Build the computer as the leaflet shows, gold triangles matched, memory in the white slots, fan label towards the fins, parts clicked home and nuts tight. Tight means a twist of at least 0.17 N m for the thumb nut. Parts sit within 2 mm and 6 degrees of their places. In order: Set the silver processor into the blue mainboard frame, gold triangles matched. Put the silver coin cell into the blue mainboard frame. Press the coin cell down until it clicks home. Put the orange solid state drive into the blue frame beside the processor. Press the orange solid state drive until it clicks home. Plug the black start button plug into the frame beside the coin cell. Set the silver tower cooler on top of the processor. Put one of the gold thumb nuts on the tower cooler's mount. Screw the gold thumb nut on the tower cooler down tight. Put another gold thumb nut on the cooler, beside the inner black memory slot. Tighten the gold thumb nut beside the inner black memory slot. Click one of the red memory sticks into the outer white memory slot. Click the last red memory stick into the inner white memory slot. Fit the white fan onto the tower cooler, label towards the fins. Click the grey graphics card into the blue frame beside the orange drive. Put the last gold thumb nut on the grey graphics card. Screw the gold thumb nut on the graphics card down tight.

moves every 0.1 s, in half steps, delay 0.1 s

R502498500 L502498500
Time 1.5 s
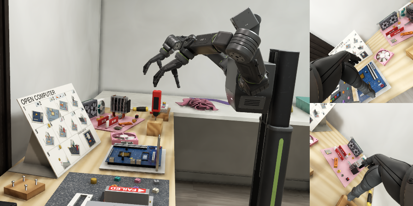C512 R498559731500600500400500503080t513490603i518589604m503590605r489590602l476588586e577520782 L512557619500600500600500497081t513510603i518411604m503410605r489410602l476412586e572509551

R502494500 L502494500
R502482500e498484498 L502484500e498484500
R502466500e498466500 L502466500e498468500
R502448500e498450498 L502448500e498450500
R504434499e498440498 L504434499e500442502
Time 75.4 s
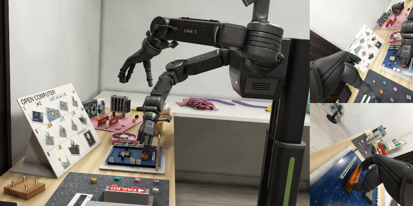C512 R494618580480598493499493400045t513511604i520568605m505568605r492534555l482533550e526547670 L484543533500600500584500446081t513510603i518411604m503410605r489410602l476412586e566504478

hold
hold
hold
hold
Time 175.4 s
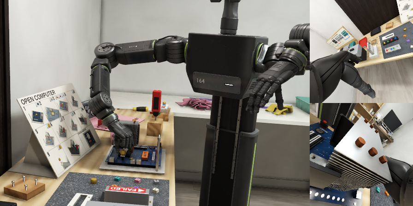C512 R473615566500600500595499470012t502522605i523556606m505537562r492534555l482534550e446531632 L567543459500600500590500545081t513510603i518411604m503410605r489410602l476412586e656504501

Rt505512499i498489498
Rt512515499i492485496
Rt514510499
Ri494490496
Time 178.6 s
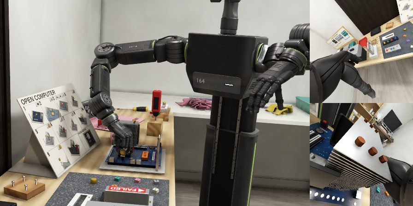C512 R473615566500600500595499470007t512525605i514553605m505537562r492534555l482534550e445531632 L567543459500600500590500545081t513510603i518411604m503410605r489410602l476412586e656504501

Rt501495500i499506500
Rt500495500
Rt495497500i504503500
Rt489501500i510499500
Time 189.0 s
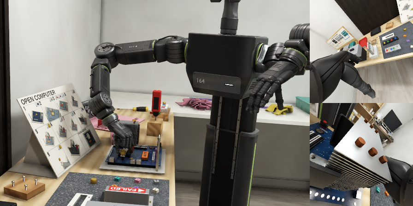C512 R473615566500600500595499470011t501523605i524556606m505537562r492534555l482534550e446531632 L567543459500600500590500545081t513510603i518411604m503410605r489410602l476412586e656504501

Rt506513499i496488497
Rt512515498i491484495
Rt514509500i493489497
Rt514508499
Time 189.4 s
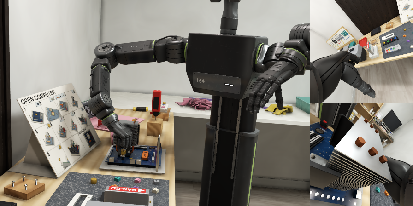C512 R473615566500600500595499470000t501531605i524548605m505537562r492534555l482534550e446531632 L567543459500600500590500545081t513510603i518411604m503410605r489410602l476412586e656504501

Ri495490496
Rt512511497i495489495
Rt512512496
Rt512513495i495488494
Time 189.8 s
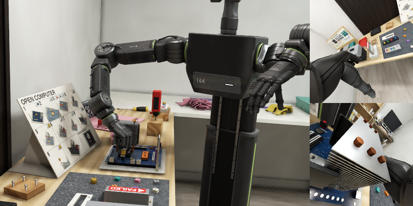C512 R473615566500600500595499470004t505527606i521550606m505537562r492534555l482534550e445531632 L567543459500600500590500545081t513510603i518411604m503410605r489410602l476412586e656504501

Rt511514495
Rt511515495i496487495
Ri497486495
Rt503499500i497502500
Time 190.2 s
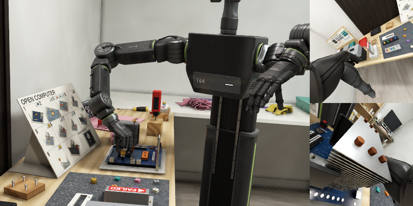C512 R473615566500600500595499470007t510525605i517553605m505537562r492534555l482534550e445531632 L567543459500600500590500545081t513510603i518411604m503410605r489410602l476412586e656504501

Rt501497500i499505500
Rt500495500i500506500
Rt497497500i502504500
Rt493500500i507501500
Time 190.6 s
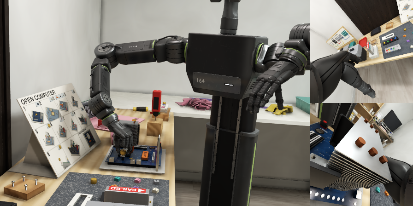C512 R473615567500600500595499470013t511521605i515558605m505537562r492534555l482534550e446531632 L567543460500600500590500545081t513510603i518411604m503410605r489410602l476412586e656504501

Rt488504500i511496500
Rt488507499i511493500
Rt494508499i506492499
Rt503511499i498490498
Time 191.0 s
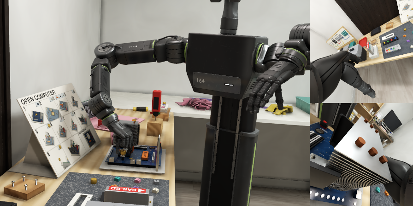C512 R473615566500600500595499470008t498525605i526554606m505537562r492534555l482534550e446531632 L567543459500600500590500545081t513510603i518411604m503410605r489410602l476412586e656504501

Rt511514499i493486496
Rt513515498i492485495
Rt514508500i494490497
Rt513508499
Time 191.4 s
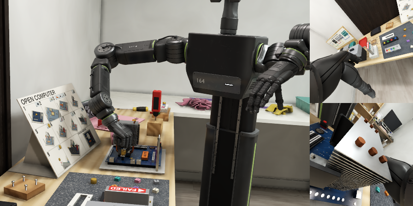C512 R473615566500600500595499470000t501530605i525547605m505537562r492534555l482534550e446531632 L567543459500600500590500545081t513510603i518411604m503410605r489410602l476412586e656504501

hold
Ri495490496
Rt511511498
hold
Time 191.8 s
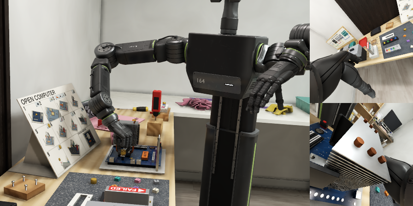C512 R473615566500600500595499470003t504527606i522550606m505537562r492534555l482534550e445531632 L567543459500600500590500545081t513510603i518411604m503410605r489410602l476412586e656504501

hold
Rt510512497i496489495
hold
Rt505512497i497490496
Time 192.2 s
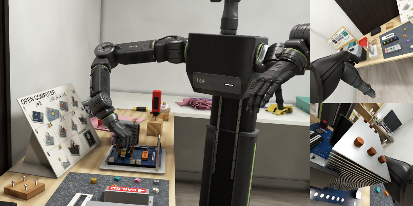C512 R473615566500600500595499470004t505527606i521551606m505537562r492534555l482534550e445531632 L567543459500600500590500545081t513510603i518411604m503410605r489410602l476412586e656504501

Rt498504499i501499499
Rt494498499i504504500
Rt496497500i502505500
Rt501495500i498506500
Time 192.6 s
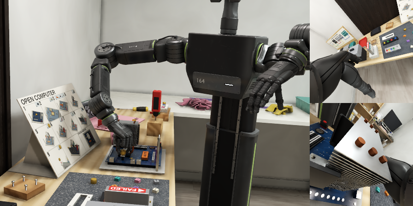C512 R473615567500600500595499470006t502526605i523553605m505537562r492534555l482534550e446531632 L567543459500600500590500545081t513510603i518411604m503410605r489410602l476412586e656504501

Rt507495500i493505500
Rt510496500i491504500
Rt499500500i501500500
Rt501499500i498500500
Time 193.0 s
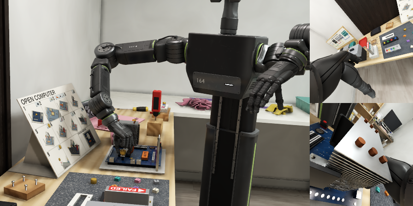C512 R473615566500600500595499470014t509521605i516559605m505537562r492534555l482534550e446531632 L567543459500600500590500545081t513510603i518411604m503410605r489410602l476412586e656504501

Rt504498499i496500500m500500501l500499500
Ri494501500
Rt505509500i496498500
Rt502506500i499495500
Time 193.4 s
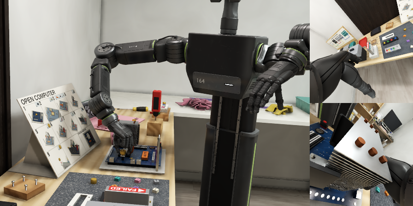C512 R473615566500600500595499470015t511520604i513559605m505537562r492534555l482533550e446531632 L567543459500600500590500545081t513510603i518411604m503410605r489410602l476412586e656504501

hold
Rt500500499i500494500
Rt500504499i500497499
Rt501510498i501492498m500500499r500500499
Rt502516496i502488496m500500497r500500497l500500498
Rt502518494i502486495
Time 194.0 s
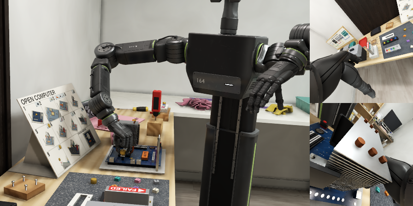C512 R473615566500600500595499470009t512524605i513554605m505537562r492534555l482533550e446531632 L567543459500600500590500545081t513510603i518411604m503410605r489410602l476412586e656504501

Ri502486495m500500497l501500498
Ri502485495m500500497r500500498l501501498
Rt502517495r500500498
Rm500500497r500500498l500500498
hold
Rm500500498r500500498l500500498
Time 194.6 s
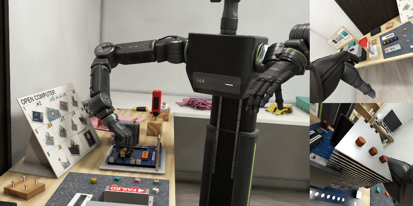C512 R473615566500600500595499470008t512525605i513554605m505537557r492534551l482534546e446531632 L567543459500600500590500545081t513510603i518411604m503410605r489410602l476412586e656504501

Rm500500498r500500498
hold
Rm500500498r499501498l500501499
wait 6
Rt501510497i501491497m500500501r500500501l500500501
Rt500497500i500503500m500500502r500500502
Rt499495500i501505500l500499502
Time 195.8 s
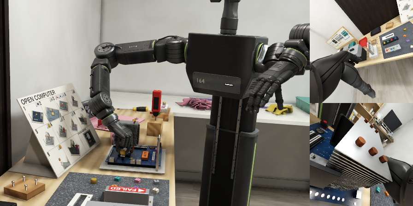C512 R473615566500600500595499470008t512525605i513554605m506537554r491534548l482535544e446531632 L567543459500600500590500545081t513510603i518411604m503410605r489410602l476412586e656504501

Rt494497500i505503500m500500502r500499502
Rt490501500i510499500m500500502l501500502
Rt487505500i512495500m500500502r500500502
Rt491507500i509493500m500500502
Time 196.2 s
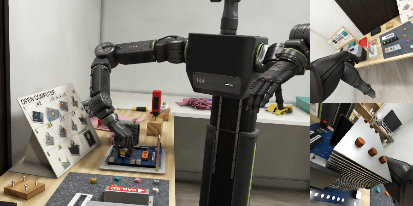C512 R473615566500600500595499470012t505522605i520557605m506537556r492534550l482534546e446531632 L567543459500600500590500545081t513510603i518411604m503410605r489410602l476412586e656504501

Rt499510500i502491499r500500501l500500501
Rt508514499i495487497
Rt513516498i492485495m500500501r500500501
Rt514510499i493489496r500500501
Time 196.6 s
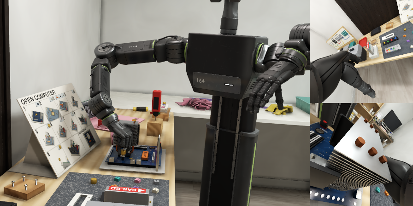C512 R473615566500600500595499470000t501530605i524549605m506537558r492534552l482534547e446531632 L567543459500600500590500545081t513510603i518411604m503410605r489410602l476412586e656504501

hold
Rt513510498i495489495
Rt513512497
Rt513514495i496488494l500500501
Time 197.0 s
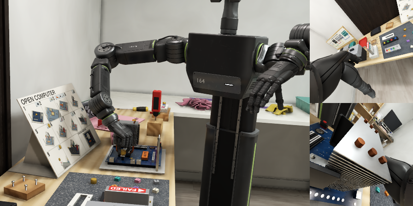C512 R473615566500600500595499470004t504527606i520551606m506537558r492534553l482534547e446531632 L567543459500600500590500545081t513510603i518411604m503410605r489410602l476412586e656504501

Ri496487494
Rt512516494i496486494
Rm500500501
Ri500485495
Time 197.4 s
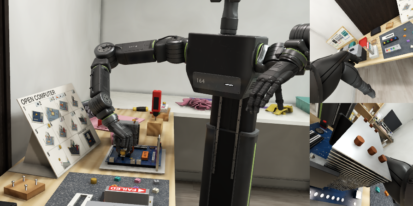C512 R473615566500600500595499470007t509525605i514553605m506537558r492534553l482534548e445531632 L567543459500600500590500545081t513510603i518411604m503410605r489410602l476412586e656504501

Rt503500499i499501500
Rt502497499i499504500
Rt502496500i499505500
Rt498497500i502503500
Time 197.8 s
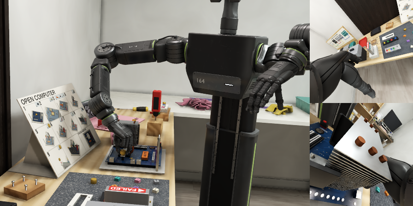C512 R473615566500600500595499470011t512523605i512556605m506537559r492534553l482534548e445531632 L567543459500600500590500545081t513510603i518411604m503410605r489410602l476412586e656504501

Rt492500500i508500500
Rt487504500i512496500
Rt488507500i512494500
Rt495509500i506492499
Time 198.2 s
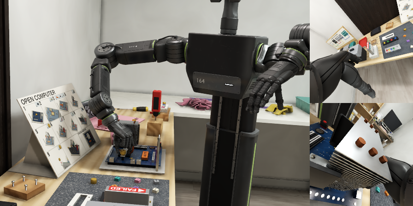C512 R473615566500600500595499470011t502523605i522556605m506537559r492534553l482534548e446531632 L567543459500600500590500545081t513510603i518411604m503410605r489410602l476412586e656504501

Rt505512500i498489498
Rt512515498i493485495
Rt514510499i493488496
hold
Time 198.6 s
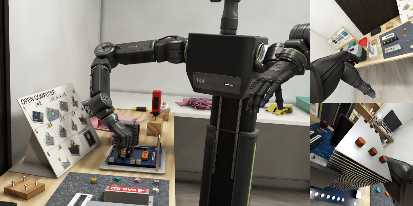C512 R473615566500600500595499470000t501530605i524549605m506537559r492534553l482534548e446531632 L567543459500600500590500545081t513510603i518411604m503410605r489410602l476412586e656504501

Rt513510498
Rt512512497i494488495
Rt512513496
Rt512514495i495487494
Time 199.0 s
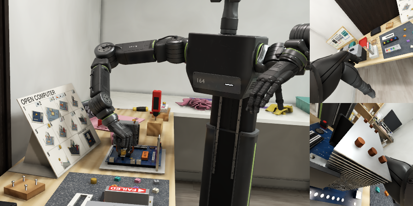C512 R473615566500600500595499470004t504527605i520551605m506537559r492534553l482534548e445531632 L567543459500600500590500545081t513510603i518411604m503410605r489410602l476412586e656504501

Rt512516494i497487494
Ri497486494
Rt510518494
Rt504500499i497501500
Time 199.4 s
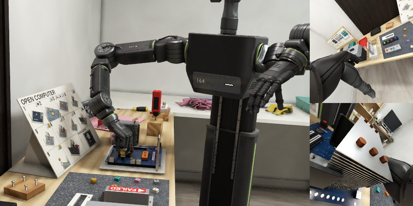C512 R473615566500600500595499470008t510525605i514553605m506537559r492534553l482534548e445531632 L567543459500600500590500545081t513510603i518411604m503410605r489410602l476412586e656504501

Rt502498499i499503500
Rt501496499i499505500
Rt500497500i501504500
Rt494499500i506502500
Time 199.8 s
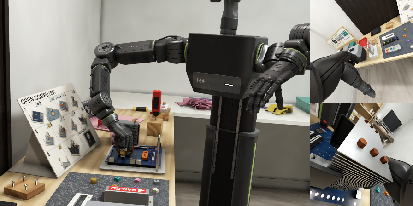C512 R473615566500600500595499470013t513522604i512557605m506537559r492534553l482534548e446531632 L567543459500600500590500545081t513510603i518411604m503410605r489410602l476412586e656504501

Rt488503500i511497500
Rt486507500i512494500
Rt491508500i508493500
Rt501511500i501490499
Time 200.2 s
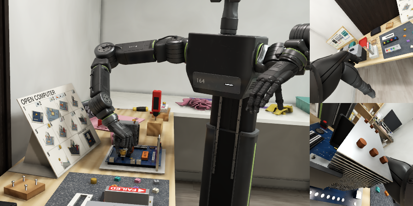C512 R473615566500600500595499470009t500524605i524554605m506537559r492534553l482534548e446531632 L567543459500600500590500545081t513510603i518411604m503410605r489410602l476412586e656504501

Rt510514498i495486496
Rt513515498i492485495
Rt514509499i494489496
hold
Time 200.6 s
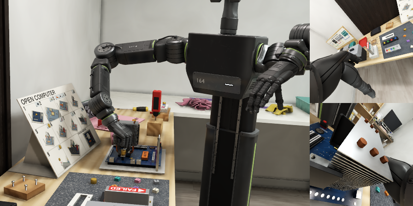C512 R473615566500600500595499470000t501531605i523549605m506537559r492534553l482534548e445531632 L567543459500600500590500545081t513510603i518411604m503410605r489410602l476412586e656504501

Rt513510498i495489495
Rt512512496i494488494
Rt512513495
Rt512515494i495487494
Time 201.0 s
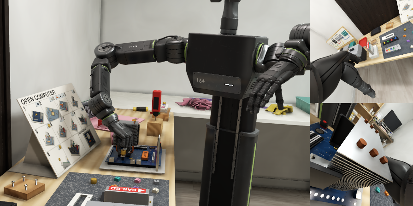C512 R473615566500600500595499470004t505527605i519551605m506537559r492534553l482534548e445531632 L567543459500600500590500545081t513510603i518411604m503410605r489410602l476412586e656504501

Rt512516494
hold
Ri501485495
Rt502499500i499502500
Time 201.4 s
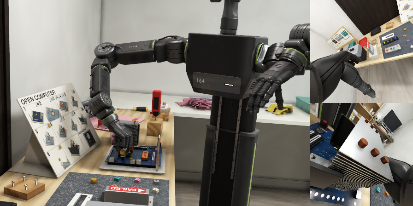C512 R473615566500600500595499470008t512525605i513553605m506537559r492534553l482534548e445531632 L567543459500600500590500545081t513510603i518411604m503410605r489410602l476412586e656504501

Rt501496500i499505500
Ri499505500
Rt496498500i503503500
Rt490501500i509499500
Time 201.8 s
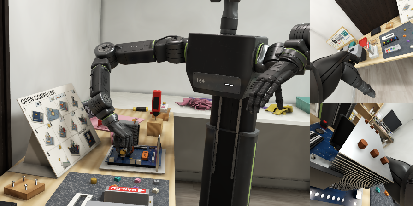C512 R473615567500600500595499470013t513521605i512558605m506537559r492534553l482534548e446531632 L567543460500600500590500545081t513510603i518411604m503410605r489410602l476412586e656504501

Rt486505500i512495500
Rt488507499i511493500
Rt497509499i504492499
Rt507513499i497488497
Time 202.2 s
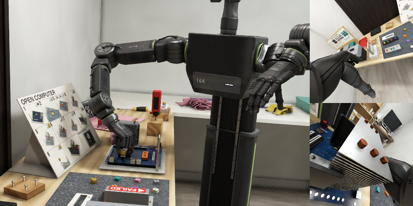C512 R473615566500600500595499470007t498526605i526553605m506537559r492534553l482534548e446531632 L567543459500600500590500545081t513510603i518411604m503410605r489410602l476412586e656504501

Rt512515498i492485495
Rt514510499i494489496
hold
Rt513510498i495489496
